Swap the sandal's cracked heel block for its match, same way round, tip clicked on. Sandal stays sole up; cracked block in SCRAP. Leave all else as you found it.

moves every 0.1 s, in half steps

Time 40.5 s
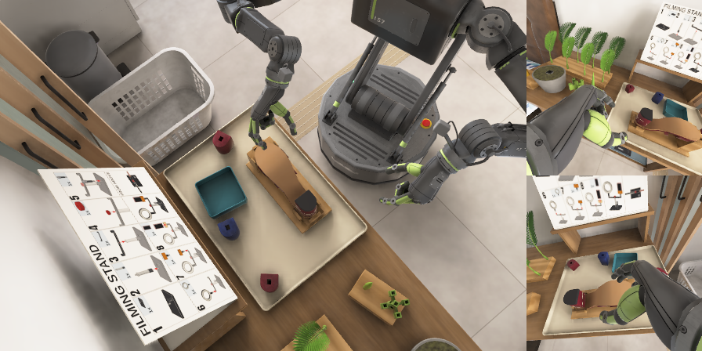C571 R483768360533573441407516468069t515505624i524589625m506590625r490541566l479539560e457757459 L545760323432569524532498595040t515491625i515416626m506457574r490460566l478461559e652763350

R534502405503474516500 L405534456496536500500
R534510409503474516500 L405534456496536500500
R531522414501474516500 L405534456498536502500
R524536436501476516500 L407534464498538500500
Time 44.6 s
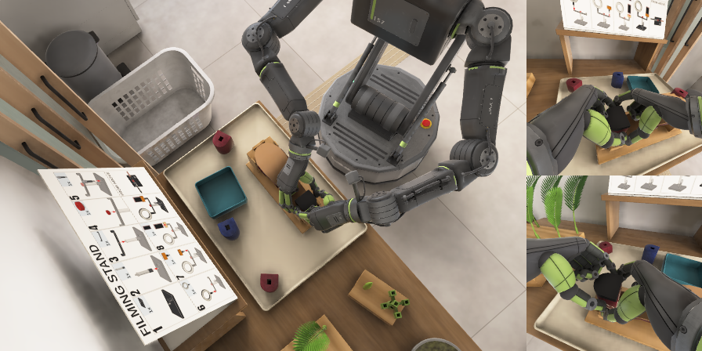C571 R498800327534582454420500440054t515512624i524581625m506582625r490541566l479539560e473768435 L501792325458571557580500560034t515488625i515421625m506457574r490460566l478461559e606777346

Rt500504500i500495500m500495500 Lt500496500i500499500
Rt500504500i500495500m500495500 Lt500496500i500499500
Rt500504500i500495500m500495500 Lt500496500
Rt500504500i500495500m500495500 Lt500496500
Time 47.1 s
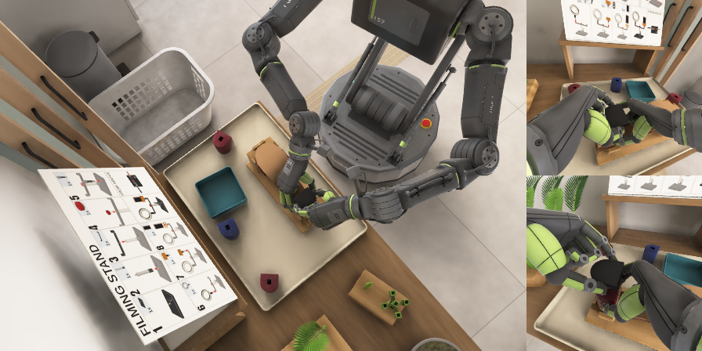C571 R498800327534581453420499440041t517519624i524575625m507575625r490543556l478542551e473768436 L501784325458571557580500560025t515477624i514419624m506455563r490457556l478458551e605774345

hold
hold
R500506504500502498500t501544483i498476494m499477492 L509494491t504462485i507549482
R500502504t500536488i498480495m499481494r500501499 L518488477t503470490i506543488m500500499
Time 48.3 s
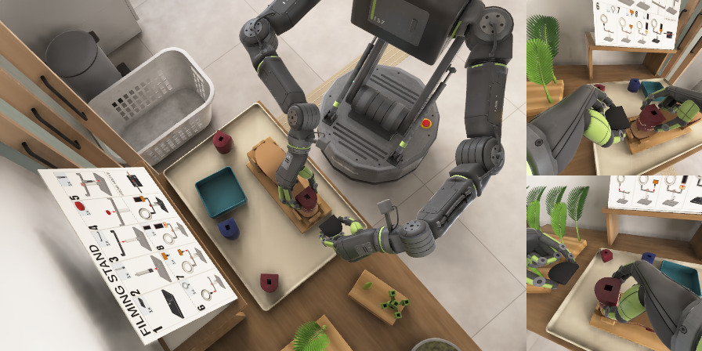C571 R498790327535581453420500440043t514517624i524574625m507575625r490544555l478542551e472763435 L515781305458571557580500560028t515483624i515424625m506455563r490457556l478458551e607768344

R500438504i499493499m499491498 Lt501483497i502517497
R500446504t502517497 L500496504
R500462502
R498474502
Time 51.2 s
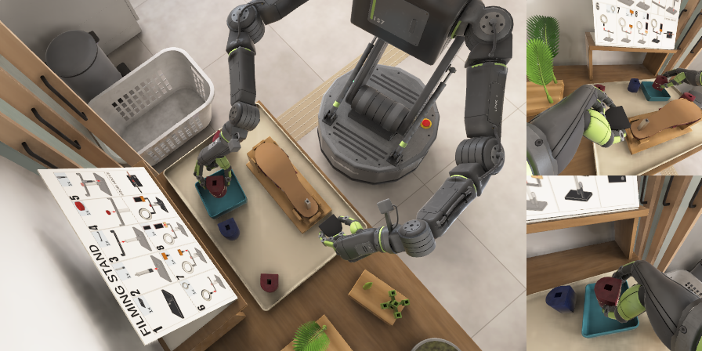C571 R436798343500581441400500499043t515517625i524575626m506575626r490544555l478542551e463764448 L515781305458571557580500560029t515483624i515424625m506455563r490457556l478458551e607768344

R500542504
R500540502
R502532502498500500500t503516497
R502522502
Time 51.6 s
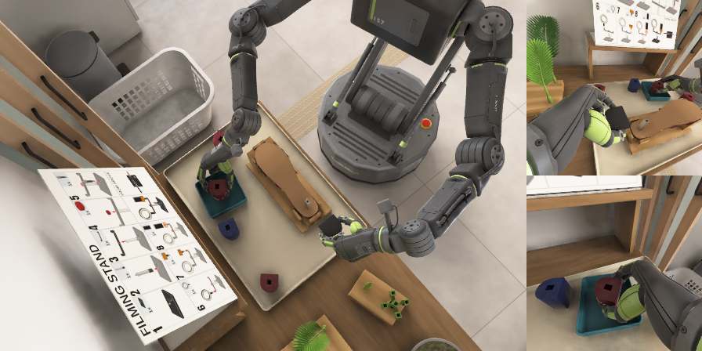C571 R436807343500581441400500499043t516517625i524575626m506575626r490544555l478542551e464768449 L515781305458571557580500560029t515483624i515424625m506455563r490457556l478458551e607768344

R500514502
R500504502
hold
Rt500516497
hold
Rt500512498i500494499m500494499
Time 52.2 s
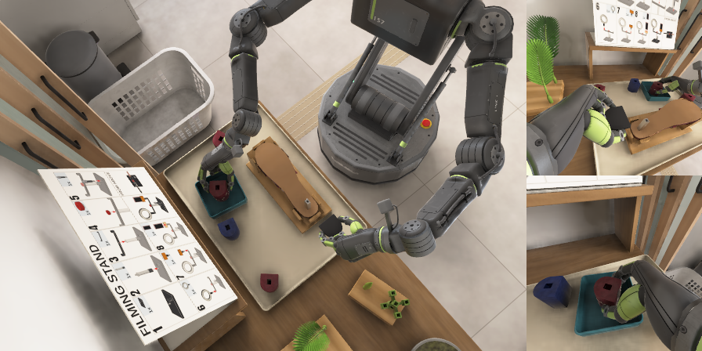C571 R436808343500580440400499499043t517516624i524575626m506574625r490544555l478542551e464769449 L515781305458571557580500560029t515483624i515424625m506455563r490457556l478458551e607768344

Rt500504500i500498500m500498500
Rt500499500i500501500m500501500
Rt500497500i500504500m500503500
R502496502t500496500i500506500m500505500
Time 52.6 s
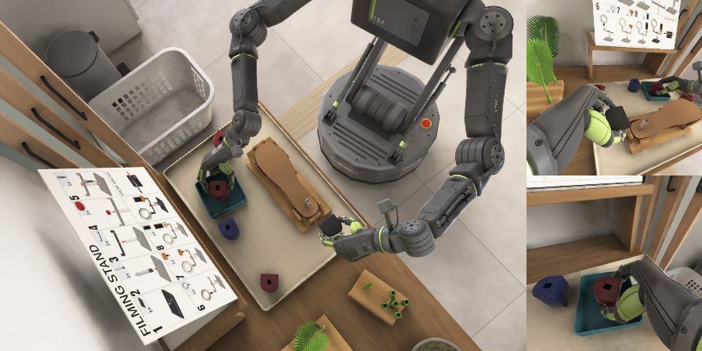C571 R436809343500581441400500499048t517514625i524577626m506577626r490544555l478542551e464769449 L515781305458571557580500560029t515483624i515424625m506455563r490457556l478458551e607768344

R502482504t499495500i500507500m500507500r500498504l501498504
R501464506t499498500i500504500m500505500l500499503
R499442510r500498506l501498506
R501426516500502500500t499501500r500499503l500499503
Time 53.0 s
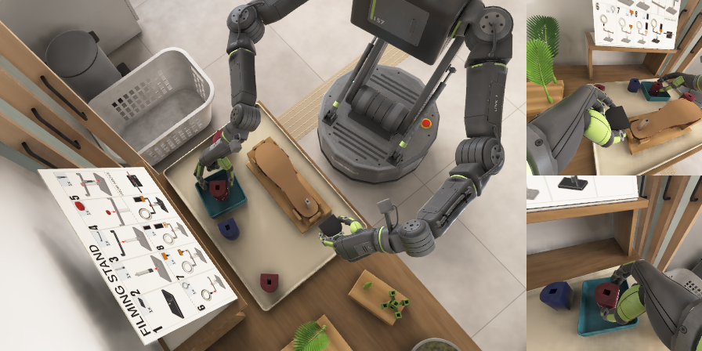C571 R436802344500580441400500499056t516511625i524582626m506582626r490541560l478540555e462766450 L515781305458571557580500560029t515483624i515424625m506455563r490457556l478458551e607768344

R505430539500512500500l500500503
R511448563502524500500r500500502l500500502
R513472583502532500500
R516492598502536498500r500500502 Lt500484497
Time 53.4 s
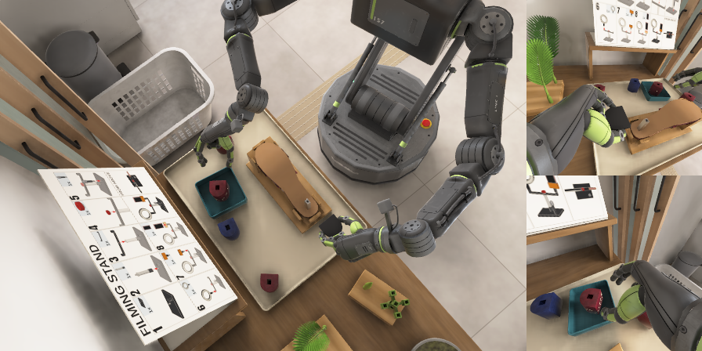C571 R438791359489581442402499518056t515511625i524582626m506582626r490541563l478539558e459762456 L515781305458571557580500560029t515483624i515424625m506455563r490457556l478458551e607768344

R515504604502538498500r500500502l501500501
R515508602502536498500
R514508592502532498500r500500502e487490539
R513508579502528498500r500499501l500500501e487474533
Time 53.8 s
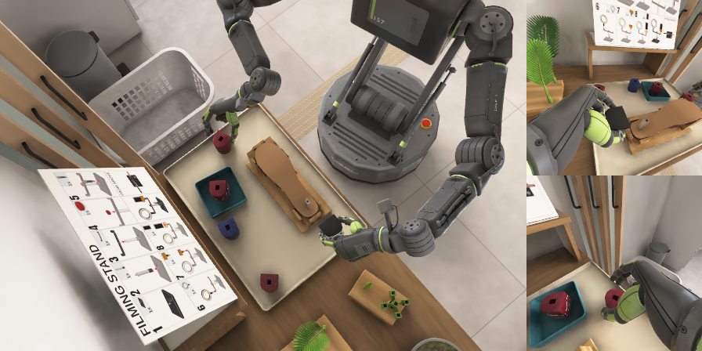C571 R440792379476581447409500542056t515511625i524582626m506582626r490541565l479539559e455762466 L515781305458571557580500560029t514483624i515424625m506455563r490457556l478458551e607768344

R509504559502520500500e490468523
R507504539502514500500e495476512
R502502520e497486506
hold
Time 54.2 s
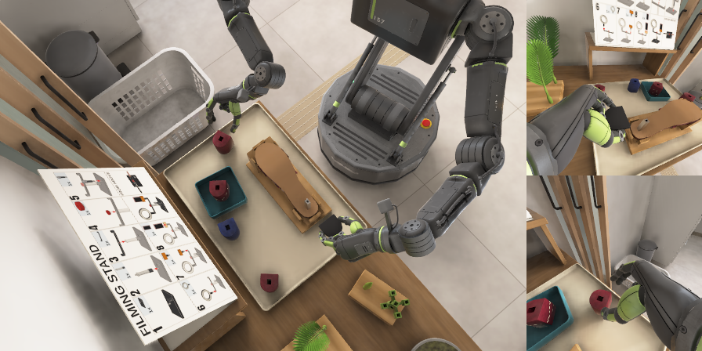C571 R441793386471581450413500550056t515511625i524582626m506582626r490540566l479539560e454756469 L515781305458571557580500560029t514483624i515424625m506455563r490457556l478458551e606767344

hold
R502496500 Lt502484498
R502498500t500496500i500504500m500504500
R502506498
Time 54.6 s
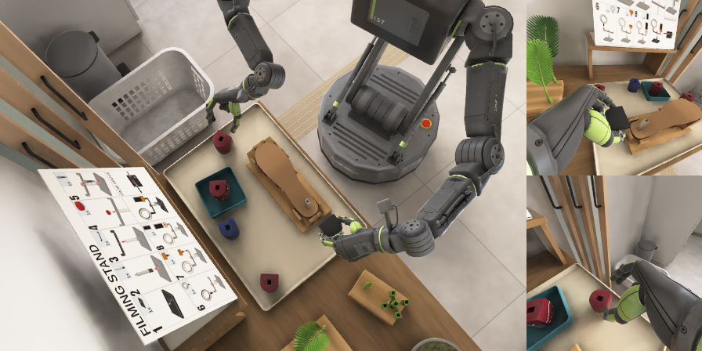C571 R441793386471582450413500550060t515510625i524585626m506585626r490540566l479539560e454756469 L515781305458571557580500560029t514483625i515424625m506455563r490457556l478458551e606768344

R500516496e500494496
R497532490e501494494
R495542486500498498500e503508490
R493548483e505522486
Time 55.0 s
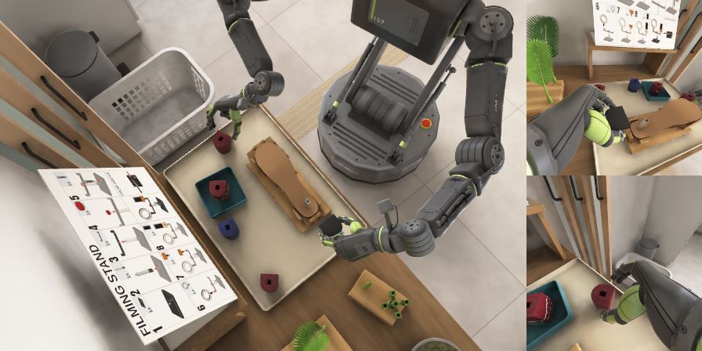C571 R440801384473582450413500549063t515508625i524586626m507586626r490540566l479539560e454757467 L515781305458571557580500560029t514483625i515424625m506455563r490457556l478458551e606768344

R493546483e505518484
R493536487e505514486
R495520492
R500508498
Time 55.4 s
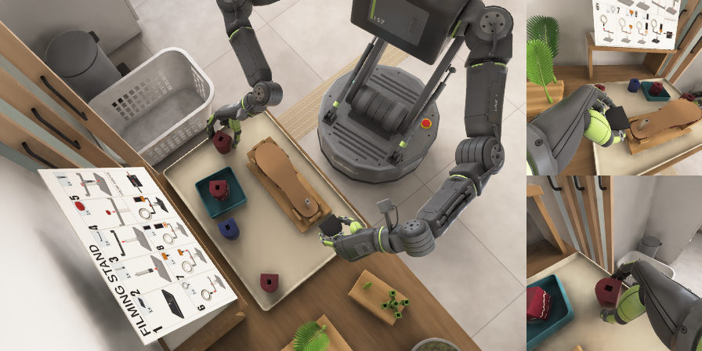C571 R439808381473582450413500549063t515508625i524586626m507586626r490540566l479539560e455760465 L515781305458571557580500560029t514483625i515424625m506455563r490457556l478458551e607768344

R502502502
hold
hold
R500498500498502500500t500504500i500496500m500495500
R500500500498504500500
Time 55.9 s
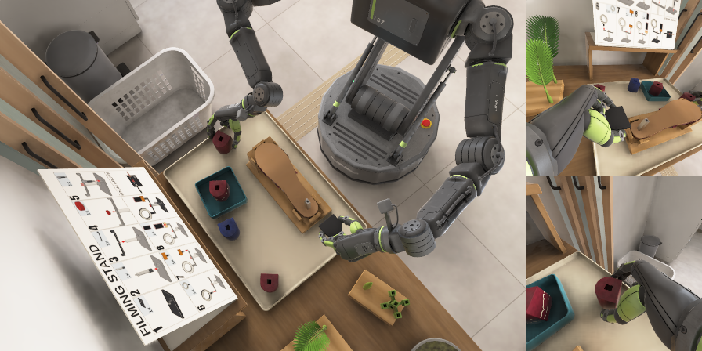C571 R439809381472582450413501549062t515508625i524585626m506585626r490540566l479539560e455760465 L515781305458571557580500560029t514483625i515424625m506455563r490457556l478458551e607768344

Rt500505500i500496500m500495500
Rt500504500i500495500m500495500
Rt500504500i500495500m500495500 Lt503484497
Rt500504500i500495500m500495500
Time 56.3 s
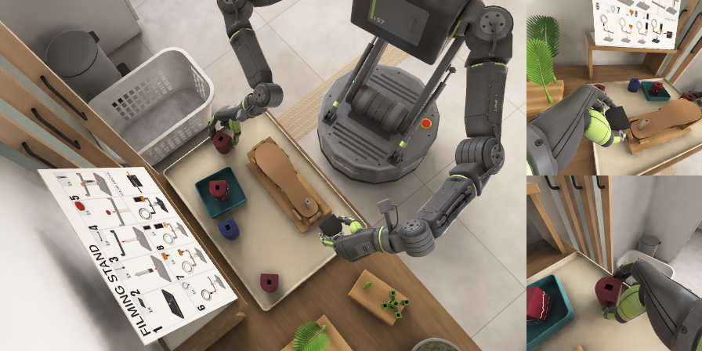C571 R439809381472582450413501550049t515514625i524579626m506578626r490540566l479539560e455760464 L515781305458571557580500560029t515483625i515424625m506455563r490457556l478458551e607768344

Rt500504500i500495500m500494500
Rt500504500i500494500m500494500
Rt500499500i500494500m500500499
R502496500t500511498i499496499m500495498r500500499l500500499
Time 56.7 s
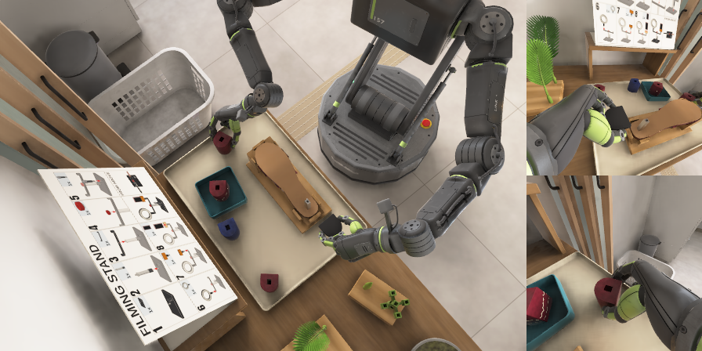C571 R439809381472582450413501550045t515514625i524574626m506575625r490540566l479539560e455760464 L515781305458571557580500560029t516483625i515424625m506455563r490457556l478458551e607768344

R502486500t501523496i499492498m499491497r500500497l500500497
R500474502t502531492i498488497m499486496l501500497
R502454502t503529493i498486497r500500497
R504436498t503529493i498485497m500484496r500500497l501501498
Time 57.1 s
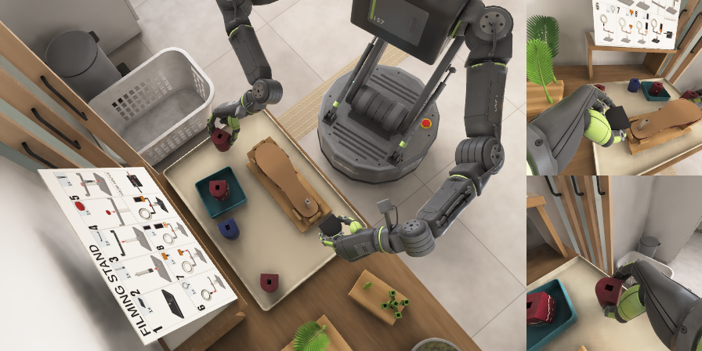C571 R439802381472582450413501550042t515517624i523574625m506574625r490540562l479539557e455758464 L515781305458571557580500560029t516483625i515424625m506455563r490457556l478458551e607768344

R511418491500492500500l500500498 Lt500484497
R519410484500482500500r500500497l500500498
R530412473500472502500t502530492r500500497l500500498
R539420461500466502500
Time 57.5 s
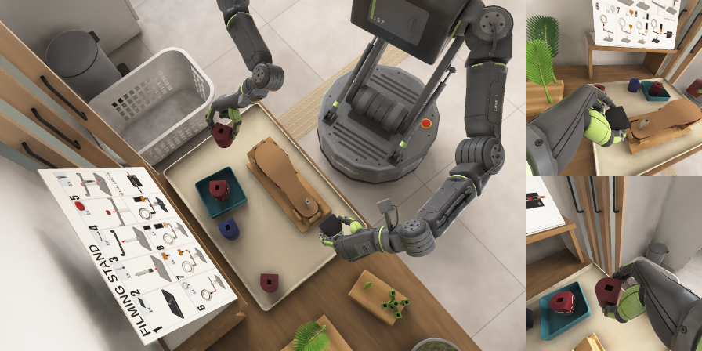C571 R444784375480582446407500536042t515517624i523574625m506574626r491540559l479540554e455750464 L515781305458571557580500560029t515483624i515424625m506455563r490457556l478458551e607768344

R550440450500464500500r500501498l500501498
R557462443500462500500
R564482433500462500500
R568492430498464500500r499501499l500501499
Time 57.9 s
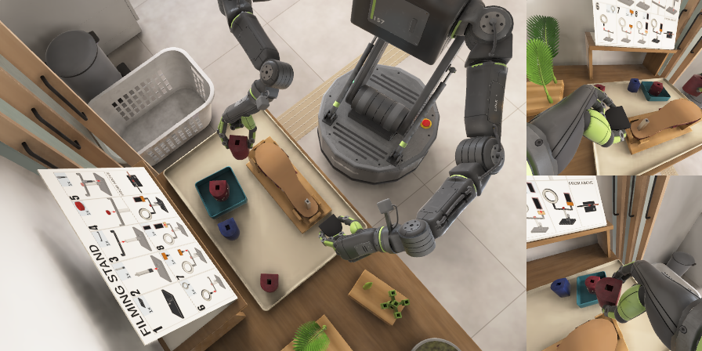C571 R457777361495582443400501509042t515517624i523574626m506574626r491541557l479541552e457746458 L515781305458571557580500560029t515483624i515424625m506455563r490457556l478458551e607768344

R570496432498464500500
R566498435498462502500
R559496441498462502500r500502499l500500499
R553496444500464500500
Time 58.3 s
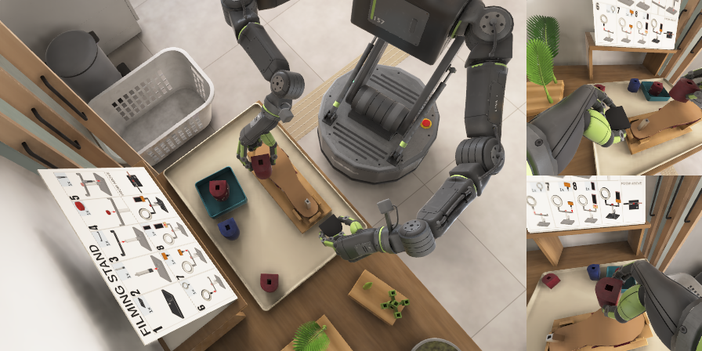C571 R470777349509582443401500484042t515517624i523574626m506574626r490542556l478542551e461746450 L515781305458571557580500560029t515483624i515424625m506455563r490457556l478458551e607768344

R551496446500464500500
R553498446498464500500
R550502450498464500500
R546506452498466500500
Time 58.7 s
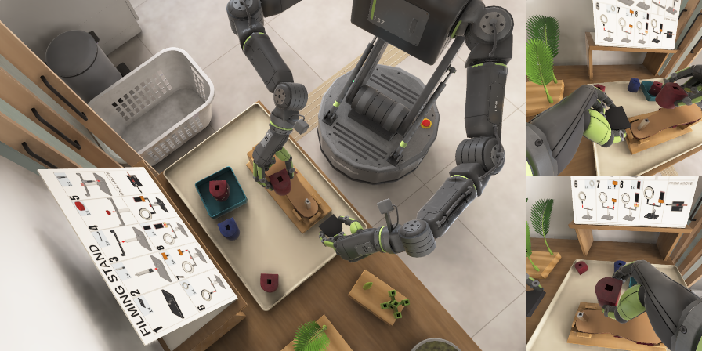C571 R483778335526582449411500455042t515517624i523574626m506574626r490543556l478542551e465747443 L515781305458571557580500560029t515483624i515424625m506455563r490457556l478458551e607768344

R537512461498470500500
R531516471498476500500
R520516482500482500500
R511510489500488500500
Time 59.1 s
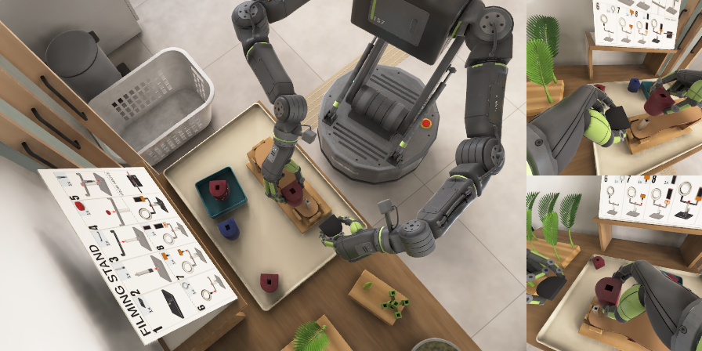C571 R489781329534582453419500442042t515517624i523574626m506574626r490543556l478542551e468749439 L515781305458571557580500560029t515483624i515424625m506455563r490457556l478458551e607768344

hold
R502498502
Rt501529493i499485497m499484495
R500498504
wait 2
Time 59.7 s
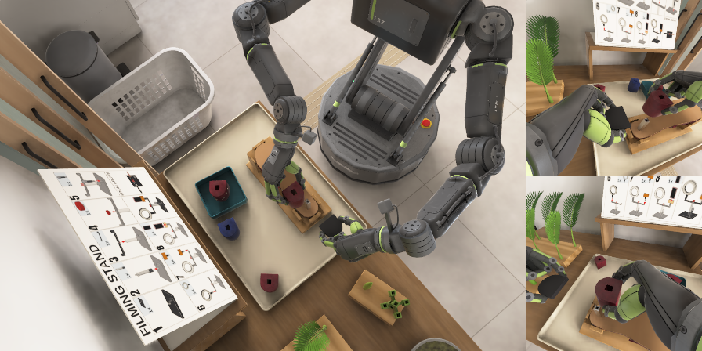C571 R490782328535582454420500440042t515517624i524574626m506574626r490543556l478542551e468750438 L515781305458571557580500560029t515483624i515424625m506455563r490457556l478458551e607768344

R510498501500496500500
R522500498500494502500
R530500497
R532502497
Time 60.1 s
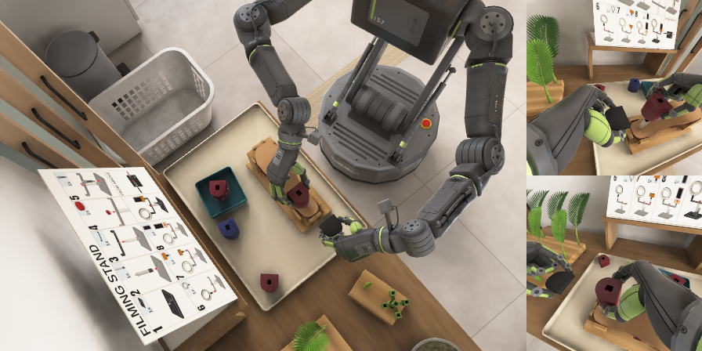C571 R494782328535582455422500438042t515517624i524574626m506574626r490543556l478542551e470750437 L515781305458571557580500560029t515483624i515424625m506455563r490457556l478458551e607768344

R526502498
R518504500
R508502501
hold
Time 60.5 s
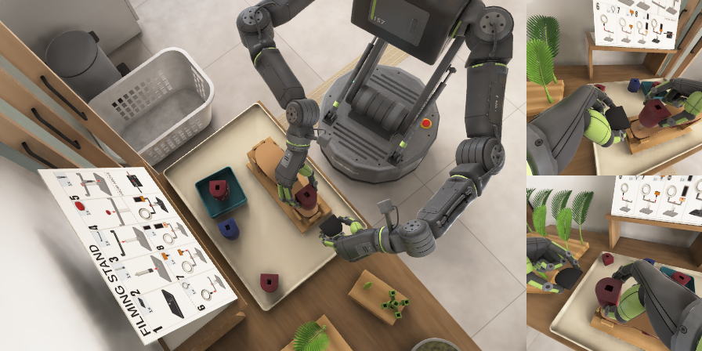C571 R498783327535582455422500438042t515517624i524574626m506574626r490543556l478542551e471751435 L515781305458571557580500560029t515483624i515424625m506455563r490457556l478458551e607768344

hold
R500496504
hold
R500500504
R500502504
R500506504
R500508504
